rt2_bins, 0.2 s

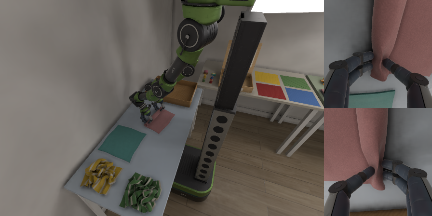R 381 -94 824, -10 1 -100, 98 -17 -10, 12, tips 0 -14 143, 12 15 145, -12 15 145. L 419 81 824, -9 1 -100, -98 17 9, 16, tips 0 17 144, 12 -16 146, -12 -16 146. Base. Camera -20 869 1760, 27 -70 -66, -93 -36 0

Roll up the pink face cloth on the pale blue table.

0 124 129 130 124 105 128 255 128 131 127 128 125 127 128 125 127 123 129 130 124 104 128 255 128 122 126 128 132 127 128 132 127 128 128 128
